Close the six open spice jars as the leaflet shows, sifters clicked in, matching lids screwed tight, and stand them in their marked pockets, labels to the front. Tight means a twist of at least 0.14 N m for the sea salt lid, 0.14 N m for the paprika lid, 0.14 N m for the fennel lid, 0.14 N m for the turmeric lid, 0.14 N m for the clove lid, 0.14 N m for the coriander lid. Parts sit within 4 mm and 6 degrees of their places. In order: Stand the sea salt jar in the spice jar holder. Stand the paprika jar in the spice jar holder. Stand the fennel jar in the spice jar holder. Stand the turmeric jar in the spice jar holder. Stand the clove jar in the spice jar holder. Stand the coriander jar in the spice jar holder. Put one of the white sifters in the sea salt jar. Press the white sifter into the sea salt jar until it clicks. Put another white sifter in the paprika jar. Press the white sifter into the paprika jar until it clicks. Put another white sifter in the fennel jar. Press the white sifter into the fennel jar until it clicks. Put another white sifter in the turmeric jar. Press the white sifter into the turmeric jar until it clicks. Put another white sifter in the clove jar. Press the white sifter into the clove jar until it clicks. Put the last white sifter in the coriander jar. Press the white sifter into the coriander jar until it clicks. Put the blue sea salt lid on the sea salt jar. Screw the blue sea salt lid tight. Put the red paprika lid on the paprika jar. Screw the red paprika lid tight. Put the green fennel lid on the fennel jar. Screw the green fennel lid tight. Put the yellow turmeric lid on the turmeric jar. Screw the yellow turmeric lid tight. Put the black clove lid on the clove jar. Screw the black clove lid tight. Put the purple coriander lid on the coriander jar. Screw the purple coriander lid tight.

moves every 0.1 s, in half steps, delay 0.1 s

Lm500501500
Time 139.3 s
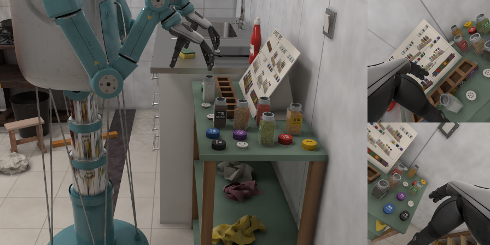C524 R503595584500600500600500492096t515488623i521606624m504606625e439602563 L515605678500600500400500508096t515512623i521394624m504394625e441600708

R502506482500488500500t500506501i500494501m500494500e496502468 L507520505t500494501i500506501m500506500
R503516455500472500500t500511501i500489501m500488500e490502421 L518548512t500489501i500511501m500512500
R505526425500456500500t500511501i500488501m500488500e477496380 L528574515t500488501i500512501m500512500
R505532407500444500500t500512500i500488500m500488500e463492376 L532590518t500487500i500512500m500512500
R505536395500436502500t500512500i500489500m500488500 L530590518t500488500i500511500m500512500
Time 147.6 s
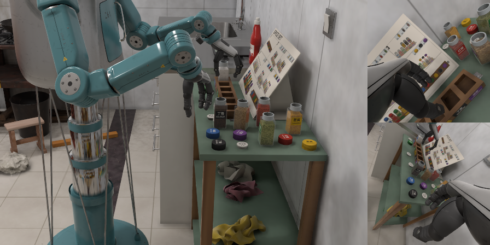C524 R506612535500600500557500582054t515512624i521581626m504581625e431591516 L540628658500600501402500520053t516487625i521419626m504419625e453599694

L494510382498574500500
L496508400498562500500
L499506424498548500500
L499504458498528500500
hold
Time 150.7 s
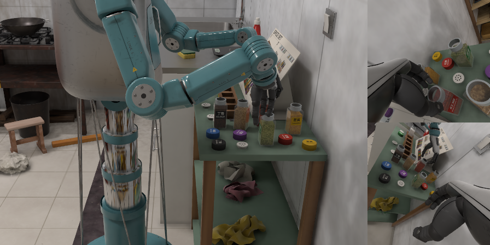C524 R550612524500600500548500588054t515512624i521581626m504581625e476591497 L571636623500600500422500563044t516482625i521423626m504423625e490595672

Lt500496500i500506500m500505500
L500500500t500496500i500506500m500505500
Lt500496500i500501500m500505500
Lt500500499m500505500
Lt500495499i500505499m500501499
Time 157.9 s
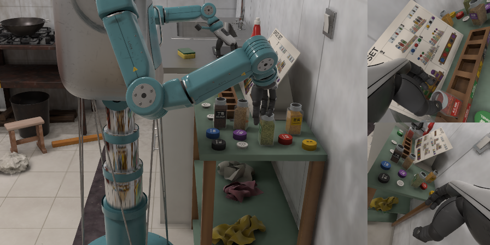C524 R550612524500600500549500587054t515512624i521581626m504581625e477591497 L544628710500600500413499550041t515481624i521426626m504426625e454581717

L526478378500496500500
L527484370500494498500e537538457
L526490368498494498500e544544444
L526494368498494500500e551542437
L527494370500494500500e554538431
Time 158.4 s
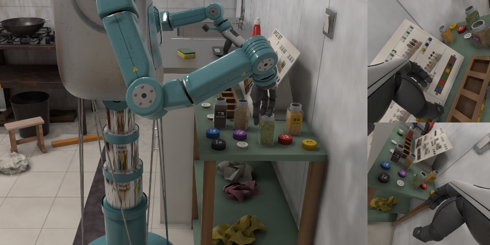C524 R550612524500600500549500587054t515512624i521581626m504581625e477591497 L551623679500600501411500546054t515488624i521419626m504419625e463589708

L527496370500494498500
L526498368498494498500
L526500368498494500500
L527502370500494500500
L525504370500494500500
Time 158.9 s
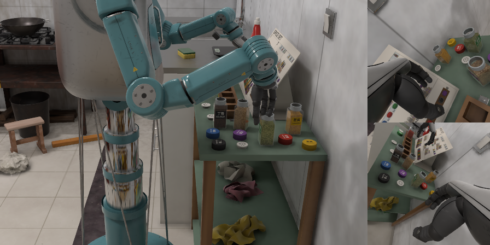C524 R550612524500600500549500587054t515512624i521581626m504581625e477591497 L558622644500600500409500541054t515488624i521419626m504419625e478597688

L524504368500494498500e546500412
L522508368500494498500e557480435
L523512370500494498500e566466448
L521520377e552470433
L516526383498496500500e530480416
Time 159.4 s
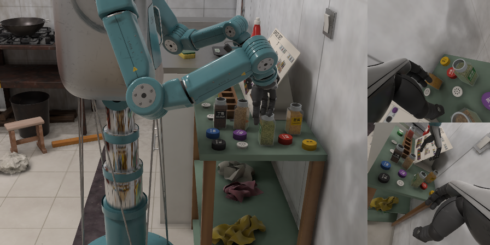C524 R550612524500600500549500587054t515512624i521581626m504581625e477591497 L565624609500600501406500535054t515488624i521419626m504419625e493595667

L508530402e517484427
L503530427e517484454
L502520464e512488480
L501508490e504496498
hold
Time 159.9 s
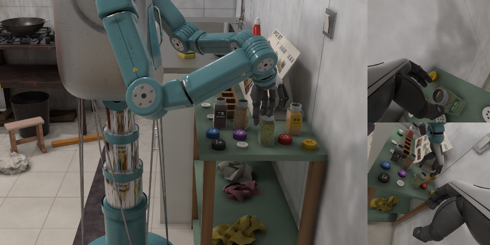C524 R550612523500600500549500587054t515512624i521581626m504581625e477591497 L568630586500600501406500533054t515488624i521419626m504419625e499590651

hold
L502518502500498500500t500496500i500503500m501503500e503498508
L504536503t500494500i500505500m501505500e507496509
L504538503m500505500e503498508
L500530502t500495500i500506500m500505500
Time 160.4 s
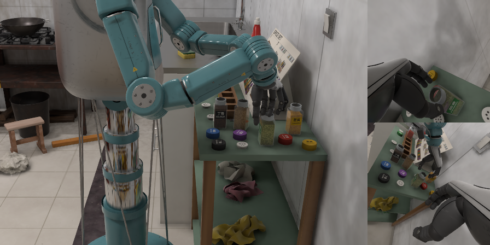C524 R550612524500600500549500587054t515512624i521581626m504581625e477591497 L568634586500600500405500533049t515485624i521421626m504421625e500589652

L498516500t500496500i500506500m500505500
Lt500496500i500506500m500505500
Lt500496500i500506500m500505500
Lt500496500i500503500m500505500
L500502500t501500500i500501500m500505500
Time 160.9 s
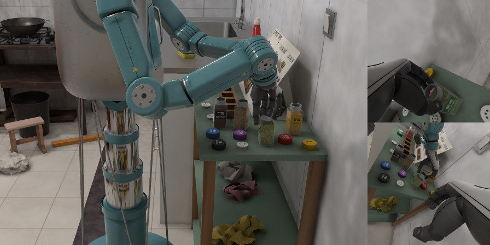C524 R550612524500600500549500587054t515512624i521581626m504581625e477591497 L568638587500600500405500533035t515479625i521429626m504429625e500589652

Lt500499500i500503500m500501500
Lt501491498i500507498m500502499
L500496500t501483496i500512497m500504498
L500472500t502478495i500514496m500506498
L503444506i499514496
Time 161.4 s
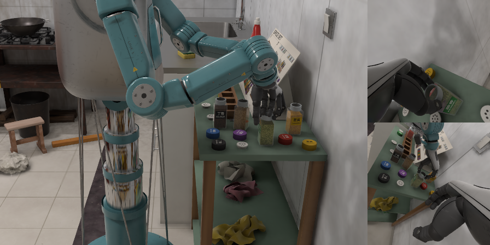C524 R550612524500600500549500587054t515512624i521581626m504581625e477591497 L568638587500600500405500533031t515478624i521431626m504432625e500589652

L505430538500496500500t502480495i499515496m500506498
L507430574500494500500
L506436602500492500500
L502444617500490500500
L493454626500490500500
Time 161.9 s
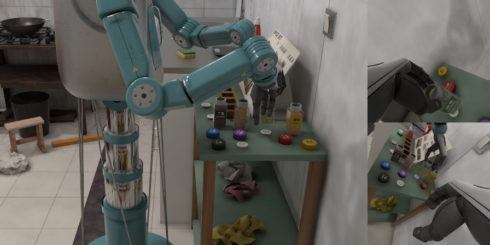C524 R550612524500600500549500587054t515512624i521581626m504581625e477591497 L569623597500600500405500530030t515477624i522431626m504432625e501589664

L485466629500492502500
L478480632500494502500
L472492632
L465504631
L461512630502502500500
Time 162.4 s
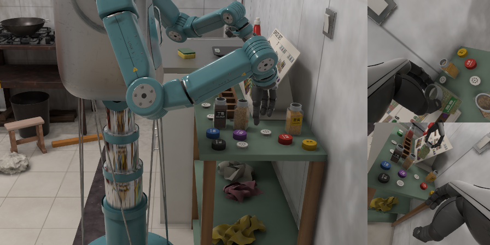C524 R550612524500600500549500587054t515512624i521581626m504581625e477591497 L565614634501600499403501523030t515477624i522431626m504432625e492588690

L461518628502504500500
L461522626500506502500
L461526624500506502500
L461530624500506500500
L460532622500508500500
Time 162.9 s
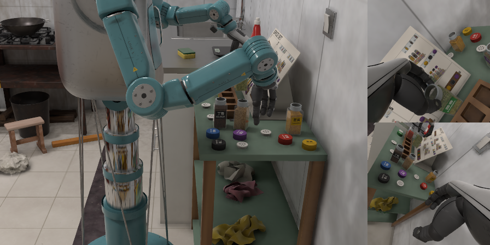C524 R550612524500600500549500587054t515512624i521581626m504581625e477591497 L554619668500600500404500527030t515477624i522431626m504432625e470580715

L462534615500508502500
L469532594
L476526571502504500500
L488514538
L495504513
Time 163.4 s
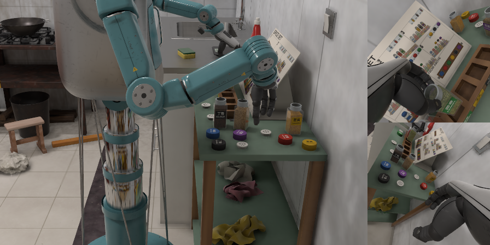C524 R550612524500600500549500587054t515512624i521581626m504581625e477591497 L545627695500600500405500532030t515477624i522431626m504432625e456564728

hold
hold
hold
L502502500500506502500
L502506500500512502500
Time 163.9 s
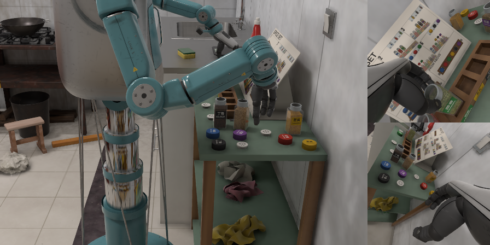C524 R550612524500600500549500587054t515512624i521581626m504581625e477591497 L544628697500600500405500533030t515477624i522431626m504432625e456563729

L502508500
L500510500
L500510498
L500510498
L500512500
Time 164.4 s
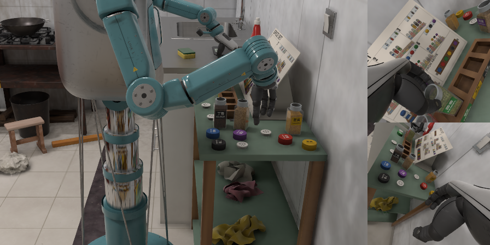C524 R550612524500600500549500587054t515512624i521581626m504581625e477591497 L544630697500600501407499537030t515477624i522431626m504432625e457564728

L498516500
L500498502
hold
hold
L500498498
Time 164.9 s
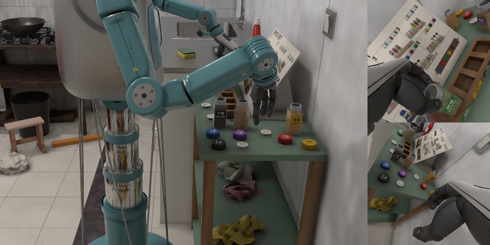C524 R550612524500600500549500587054t515512624i521581626m504581625e477591497 L545631697499600501407499537030t516477624i522431626m504432625e457564728

hold
hold
L498490500
L498484500
L500486500
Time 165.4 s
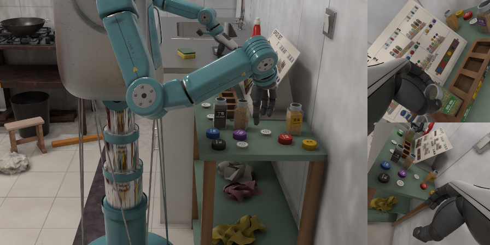C524 R550612524500600500549500587054t515512624i521581626m504581625e477591497 L544629697500600501407499537030t515477624i522431626m504432625e457564728

hold
hold
hold
L500500500498496500500t500480495m501506498
L500502500498488500500
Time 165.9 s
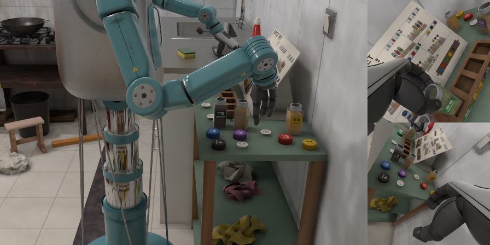C524 R550612524500600500549500587054t515512624i521581626m504581625e477591497 L544628697500600500407499537030t515477624i522431626m504432625e457562729

L500506500498486500500
L498508500
L498510500
L500512500t503480495
L500512500
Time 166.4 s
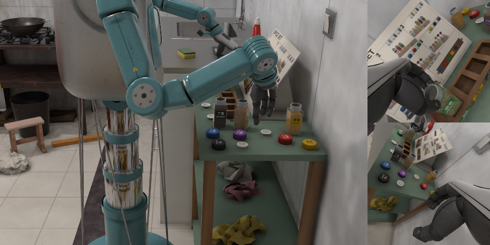C524 R550612524500600500549500587054t515512624i521581626m504581625e477591497 L544630697499600499405500531030t513477624i522432626m504432625e456564728

L500512500
L500510500
L500510500
L500512500
L500512500
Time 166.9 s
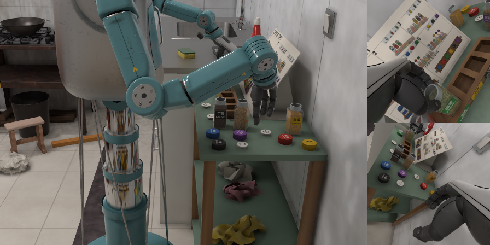C524 R550612524500600500549500587054t515512624i521581626m504581625e477591497 L544633697499600499405500531030t514477624i522432626m504432625e456566727

L500510500
L500510500
L500510500t504480495i498515496
L500506500
L500502500
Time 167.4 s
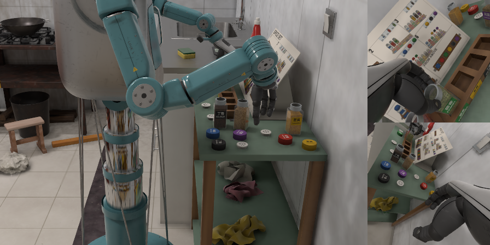C524 R550612524500600500549500587054t515512624i521581626m504581625e477591497 L544636697500600499405500531030t514477624i521431626m504432625e456568726

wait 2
L500500500t501490498i500507498m500503499
L500498500t501500500i500501500m500501500
L500496500t500501500i500499500m500499500
L500490500t500501500i500498500m500498500
L500470500t500501500i500498500m500497500
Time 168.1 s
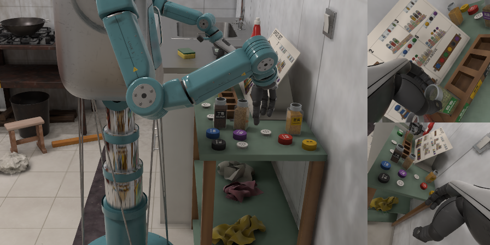C524 R550612524500600500549500587054t515512624i521581626m504581625e477591497 L544636697499600499405500531034t515479625i521430626m504431625e456568726

L503452492t500502500i500497500m500497500
L516452452500504500500t500507500i500492500m500492500
L531460408500506500500t500508500i500490500m500490500
L540470382500510500500
L545476376500512500500
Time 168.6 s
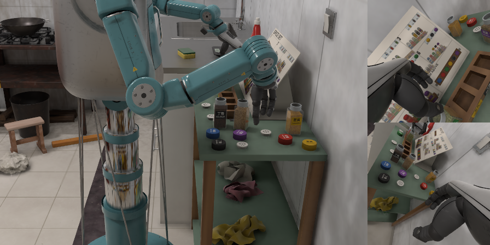C524 R550612524500600500549500587054t515512624i521581626m504581625e477591497 L549625684499600499406500534050t515486625i521420626m504421625e460569725

L547482373500512500500
L547486373500512500500
L547490373500512498500
L551492375500510498500
L558494378
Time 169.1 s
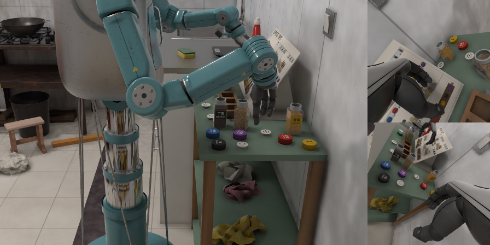C524 R550612524500600500549500587054t515512624i521581626m504581625e477591497 L562621650499600499410500544054t515488625i521418626m504419625e481584706

L566498381
L575506388500496498500
L584514397500492498500
L590522409500488498500
L591530418500486498500
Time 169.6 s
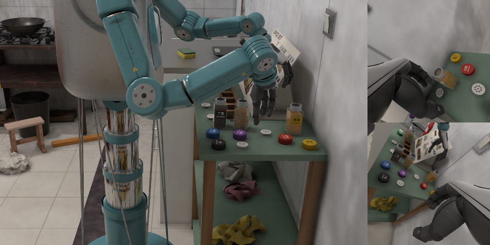C524 R550612524500600500549500587054t515512624i521581626m504581625e477591497 L582623620499600500409499542054t515488625i521418626m504419625e502585678

L575536437500486498500
L555538455500488498500
L530526478500492496500
hold
hold
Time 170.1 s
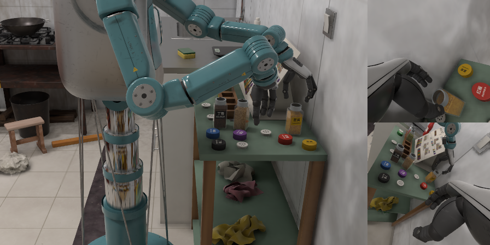C524 R550612523500600500549500587054t515512624i521581626m504581625e477591497 L596630607500600500406500533054t515488625i521418626m504419625e512576654

hold
hold
hold
L500502502
hold
hold
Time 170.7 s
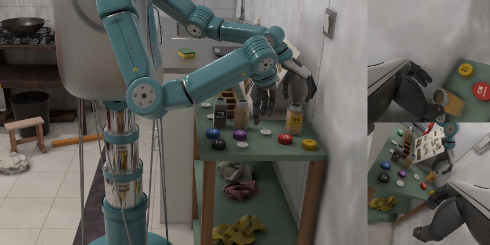C524 R550612524500600500549500587054t515512624i521581626m504581625e477591497 L596630608501600500406501533054t515488625i521418626m504419625e512576654

hold
L500520500t500493500i500505500m500505500
L500536500500500502500
L500538500t500494500i500505500m500505500e505492489
L500528498t500495500i500506500m500505500e505492495
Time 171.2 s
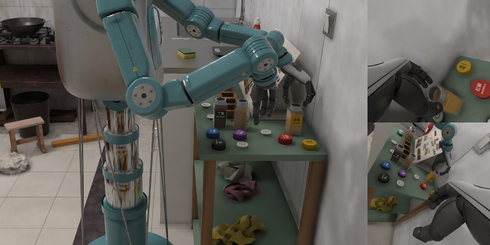C524 R550612524500600500549500587054t515512624i521581626m504581625e477591497 L596635608500600500406500533044t515482625i521422626m504423625e512576653

L500516502t500496500i500507500m500505500e502496500
Lt500496500i500507500m500505500
Lt500495500i500507500m500505500
Lt500500499i500502499m500505500
L500502500t500499499i500504499m500501500
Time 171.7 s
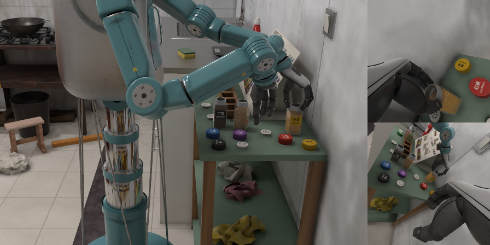C524 R550612524500600500549500587054t515512624i521581626m504581625e477591497 L596638608500600500406500533033t515478625i521430626m504430626e513575652

Lt501490498i500508498m500501499
Lt502482496i500512497m500503498
L500494500t502477494i500515496m500506498
L500470500
L496444500500502500500t501486497i499511497m500504499
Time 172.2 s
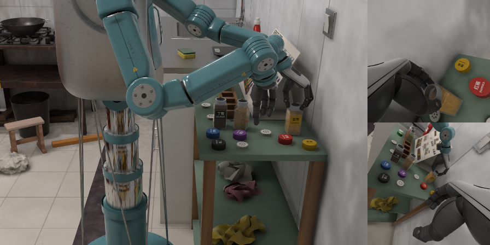C524 R550612524500600500549500587054t515512624i521581626m504581625e477591497 L596637608500600500406500533031t515477624i522431626m504431625e513575652

L473432511500514500500
L445436527500530500500t502484497i499512497
L420444540500546500500t503481496i499513497m501505499
L405450550500556500500t503479495i499515496m501506498
L399458563500564502500
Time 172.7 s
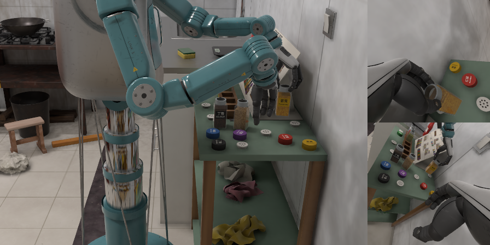C524 R550612524500600500549500587054t515512624i521581626m504581625e477591497 L584621614501600500417501555031t515477624i522431626m504430625e509580670

L398468575500568504500
L406482588500570504500m500506498
L415494599500572502500
L429506609498572502500
L440516616498570504500
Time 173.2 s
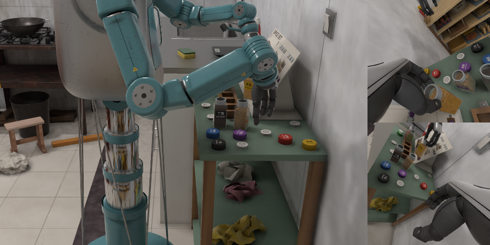C524 R550612524500600500549500587054t515512624i521581626m504581625e477591497 L559616636502600501465500594031t515477624i522431626m504431625e497578698

L450524621500566502500
L458532622500564502500
L466536617500558502500
L473536610500552502500
L479534593500544502500
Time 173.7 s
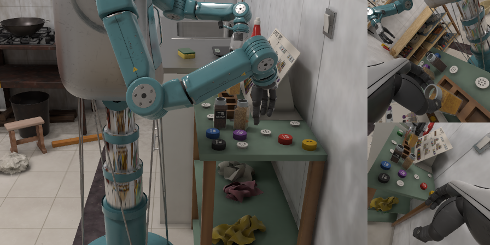C524 R550612524500600500549500587054t515512624i521581626m504581625e477591497 L547623667501600500521500598031t515477624i522431626m504431625e489572711

L487528572500536502500
L493516541500520500500
L498506514
hold
L500500500502500502500
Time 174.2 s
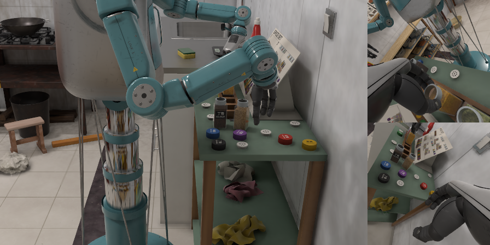C524 R550612524500600500549500587054t515512624i521581626m504581625e477591497 L544628680501600499541500591031t515477624i522431626m504431625e489571712

hold
hold
hold
hold
hold
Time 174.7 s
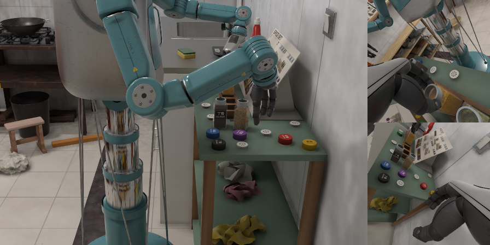C524 R550612524500600500549500587054t515512624i521581626m504581625e477591497 L544628680500600500541500591031t515477624i522431626m504431625e489571712

L502498498
hold
hold
hold
L500500500500496500500
L500504502500490500500
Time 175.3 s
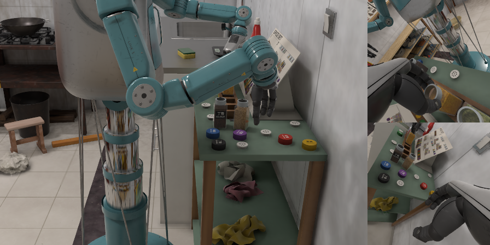C524 R550612524500600500549500587054t515512624i521581626m504581625e477591497 L544628680500600500541500591031t515477624i522431626m504431625e490571712

L500506502500488500500
L500508502
L500510500
L500512500
L498512500
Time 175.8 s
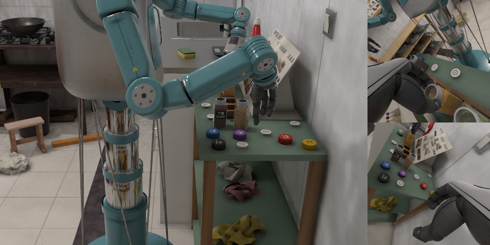C524 R550612524500600500549500587054t515512624i521581626m504581625e477591497 L544630680500600500535500593031t515477624i522431626m504431625e488572712

L498512500
L500510500
L502510500t504480495
L500510500
L500510500
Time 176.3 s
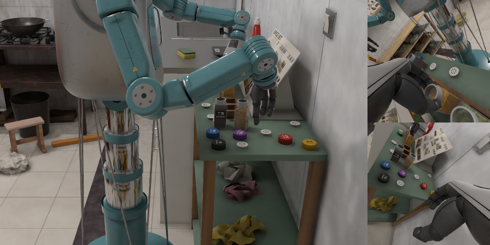C524 R550612524500600500549500587054t515512624i521581626m504581625e477591497 L544633680500600500536500593031t515477624i522431626m504431625e489573711

L500512500
L500512500
L500510500
hold
hold
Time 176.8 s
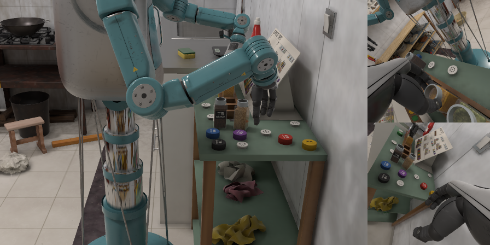C524 R550612524500600500549500587054t515512624i521581626m504581625e477591497 L544636680500600500536500593031t516477624i522431626m504431625e489574710

Lt501485496i499511497m500504498
L500498500t500495499i500504499m500502499
L500496500t500501500i500499500m500499500
L500490500t500501500i500499500
L500470500t500501500i500498500m500498500
L499452492500498498500t500502500i500498500m500497500e494480521
L490452453500484500500t500505500i500493500m500494500
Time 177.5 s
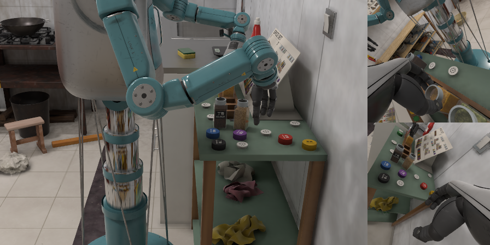C524 R550612524500600500549500587054t515512624i521581626m504581625e477591497 L544633680500600500536500593035t516479624i522429626m504429625e489573711

L481462410500470500500t500509500i500490500m500490501
L476474382498456500500
L472484372498448500500m500495500
L472494368498442500500t499501500
L472502366498440500500
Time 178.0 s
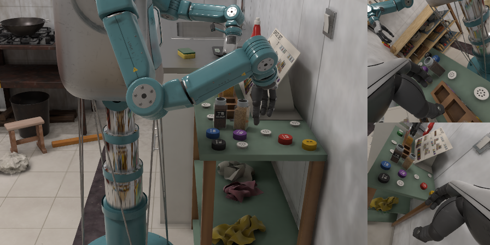C524 R550612524500600500549500587054t515512624i521581626m504581625e477591497 L540624657500600501507499600054t516488625i522419626m504419626e483574714

L470510369498442500500
L471518377498446498500
L476528400498452498500
L481532428498462498500
L489522461498478498500
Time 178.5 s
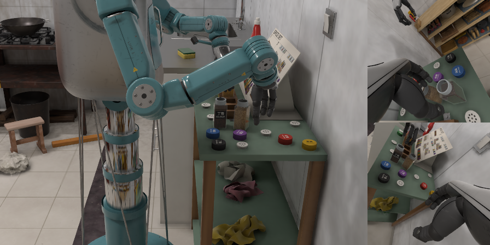C524 R550612523500600500549500587054t515512624i521581626m504581625e477591497 L533628625500600501458499591054t515488625i522419626m504418625e481586703

L496508486500492498500
hold
hold
L500518500t500497500i499503500m500503500
L498536500t500495500i499505500m500505500
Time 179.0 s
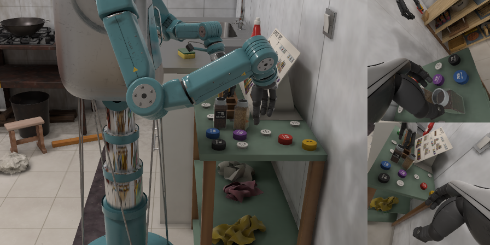C524 R550612524500600500549500587054t515512624i521581626m504581625e477591497 L531630620501600500449500586054t515488625i522419626m504418625e479590699

L498538500t500495500m500505500
L500530502t500495500i500506500m500505500
L502516502t500496500i500506500m500505500
Lt500496500i500506500m500505500
Lt500496500i500507500m500505500
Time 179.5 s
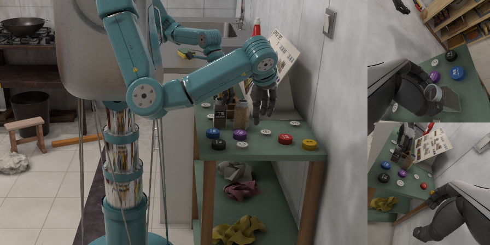C524 R550612524500600500549500587054t515512624i521581626m504581625e477591497 L531638620500600500449500586040t515481625i521426626m504426625e477592699

Lt500495500i500507500m500505500
Lt500495500i500502500m500505500
Lt500500499m500505500
Lt501492498i500508498m500501499
L498496500t501485497i500513497m500503499
